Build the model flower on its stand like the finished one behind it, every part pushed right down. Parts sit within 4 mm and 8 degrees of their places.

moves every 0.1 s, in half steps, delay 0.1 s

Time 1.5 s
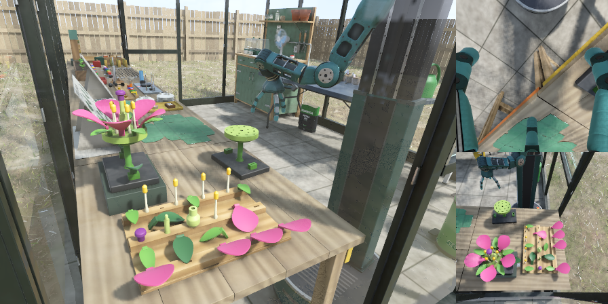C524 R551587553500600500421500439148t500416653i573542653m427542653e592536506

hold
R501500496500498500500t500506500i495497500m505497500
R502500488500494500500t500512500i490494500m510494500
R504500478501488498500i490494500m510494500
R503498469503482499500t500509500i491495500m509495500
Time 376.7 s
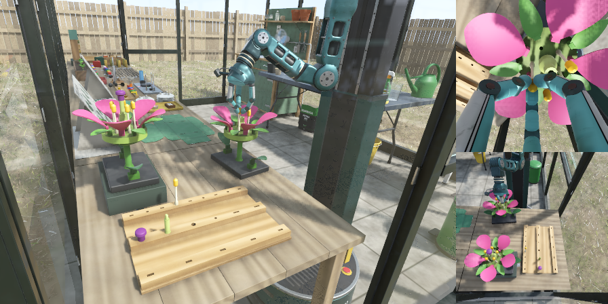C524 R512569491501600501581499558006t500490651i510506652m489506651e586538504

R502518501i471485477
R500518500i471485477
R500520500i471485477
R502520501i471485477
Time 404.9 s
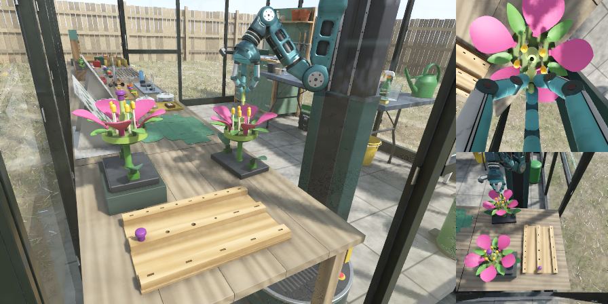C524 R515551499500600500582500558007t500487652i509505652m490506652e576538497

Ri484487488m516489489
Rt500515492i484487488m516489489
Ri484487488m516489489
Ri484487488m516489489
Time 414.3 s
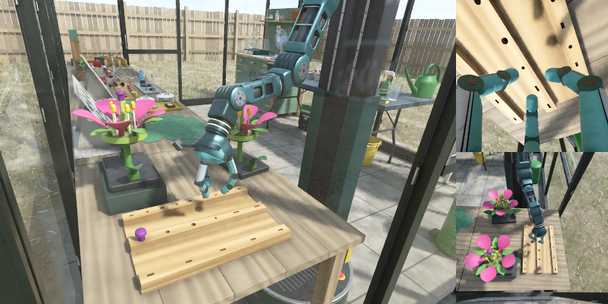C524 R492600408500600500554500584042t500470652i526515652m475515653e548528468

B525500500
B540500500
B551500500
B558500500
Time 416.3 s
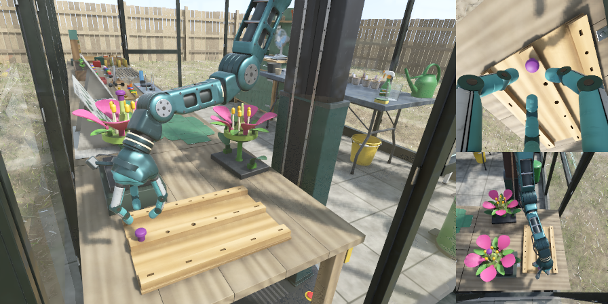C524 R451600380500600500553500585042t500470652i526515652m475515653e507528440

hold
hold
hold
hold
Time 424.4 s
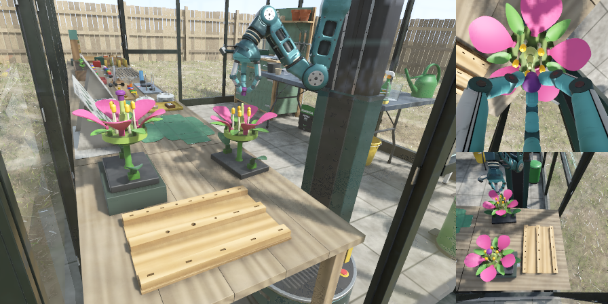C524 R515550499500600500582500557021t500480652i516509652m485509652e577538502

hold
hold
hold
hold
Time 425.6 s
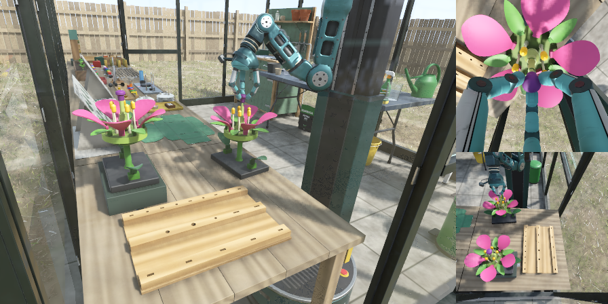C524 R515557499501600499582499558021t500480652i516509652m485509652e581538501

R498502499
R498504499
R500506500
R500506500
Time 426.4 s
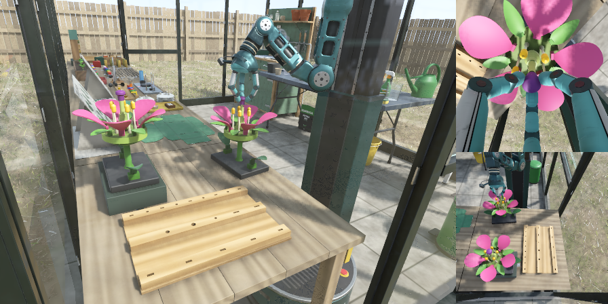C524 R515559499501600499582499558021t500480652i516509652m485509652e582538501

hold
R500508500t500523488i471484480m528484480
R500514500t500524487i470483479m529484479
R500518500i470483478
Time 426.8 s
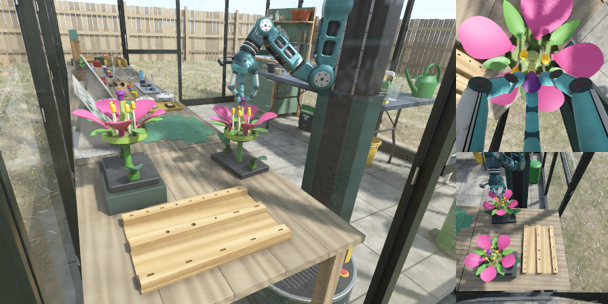C524 R514560499501600499582500558020t500480652i516509652m485509652e582538501

R500520500
R501522498
R501520498
R500518500
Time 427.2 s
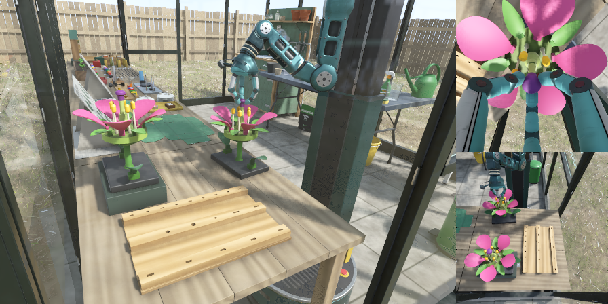C524 R514562499500600499582500558020t500480652i516509651m485509651e584538501

R500516500i471483480m529483479
R500506500
R500496500
R500496500
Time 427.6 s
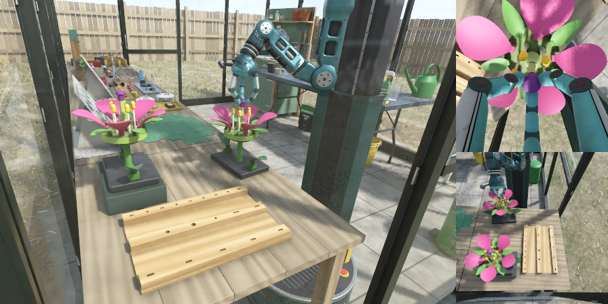C524 R515561499501600499582500558020t500480652i516509651m485508652e584538501

hold
hold
hold
hold
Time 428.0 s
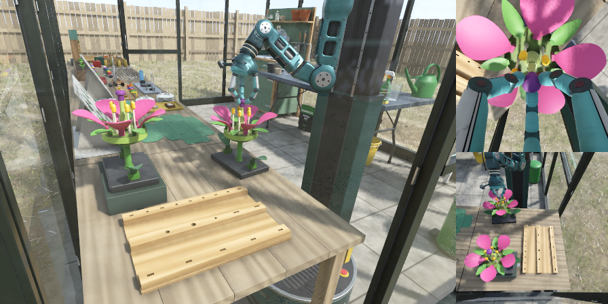C524 R515561499501600499582499558020t500480652i516509651m485508652e584538501

Rt500513494i484491491m516491491
R498500499t500499500i499500500m501500500
Ri501500500m499500500
Rt500499500i501501500m499501500
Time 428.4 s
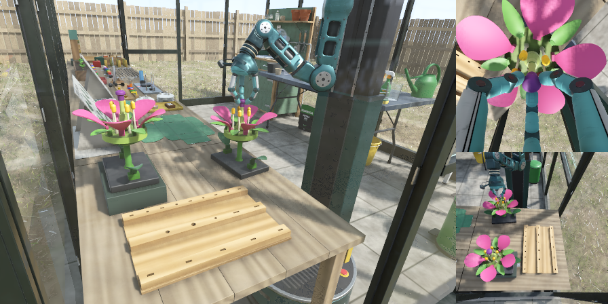C524 R514561499501600499582499558023t500479652i517510652m484509652e584538501

Rt500499499i501501499m499501499
Rt500498499i502501499m498501499
Rt500491500i508505500m490506500
Rt500486501i513508501m486508501
Rt500486501i513508501m486508501
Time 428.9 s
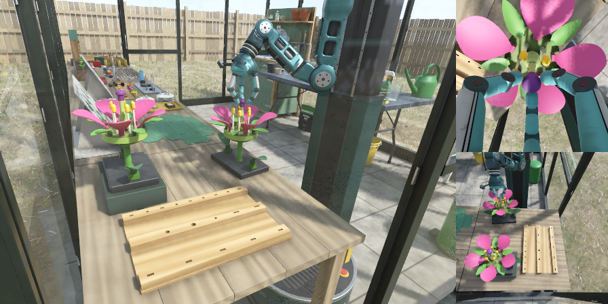C524 R514561499501600499582499558030t500475652i520512651m481511652e583538501

Rt500492500
hold
hold
hold
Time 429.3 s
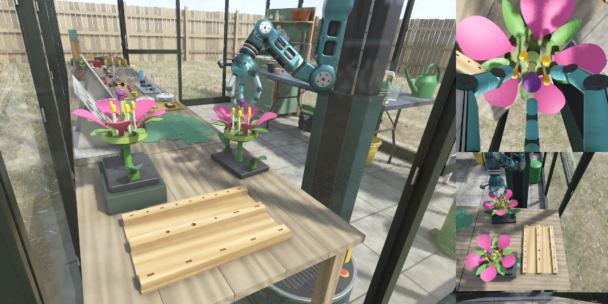C524 R514561499501600499582499558059t500462652i533519652m467519653e583538501

hold
R500494500
R500484500
R500472500
R500462500
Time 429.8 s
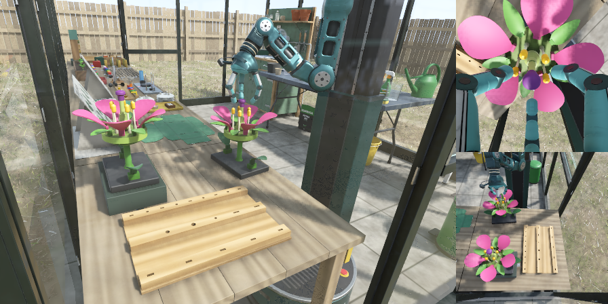C524 R515559499501600499582499558059t500462652i533519652m467519653e583538501

R494452494499500502500
R480442484499502504500
R463436474498502506500
R449436465495502507500
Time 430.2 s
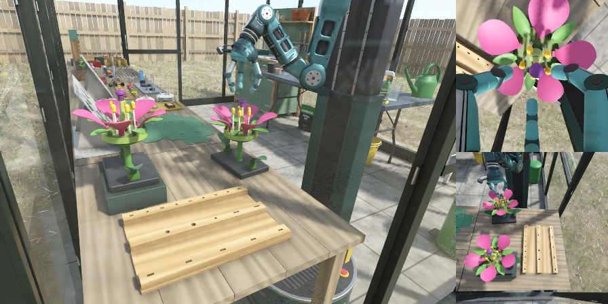C524 R512548497499600499582502557059t500462652i533519652m467519653e575538502

R445442459495502509500
R447450459495502509500
R455458465497502509500
R465468473497500508500
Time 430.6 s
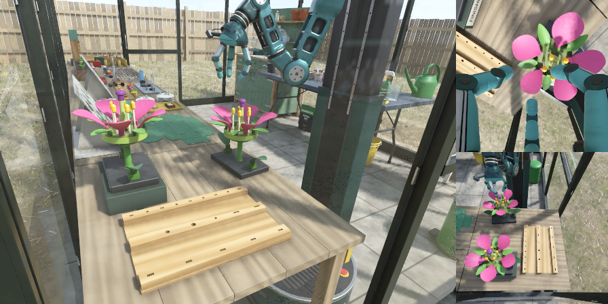C524 R501536488493600496583508556059t500462652i533519652m467519653e559535501

R478480484498500506500
R490490492
hold
hold
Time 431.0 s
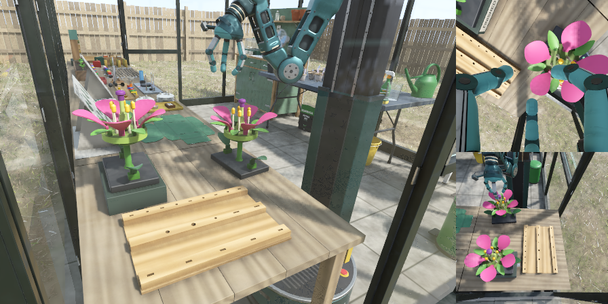C524 R496533485490599495582511555059t500462652i533519652m467519653e553533499

hold
hold
hold
hold
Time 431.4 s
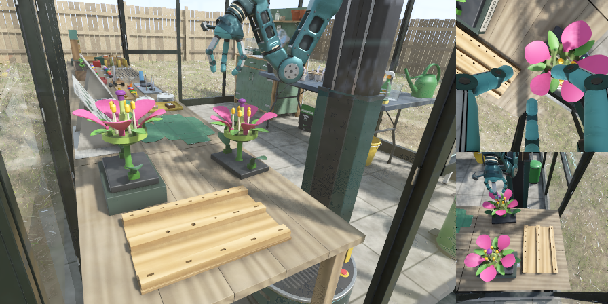C524 R497533485490599494582512556059t500462652i533519652m467519653e553533499

hold
hold
hold
hold
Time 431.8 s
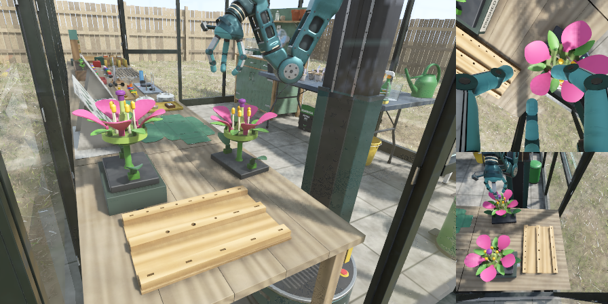C524 R497533485490599494582512556059t500462652i533519652m467519653e553533499

done
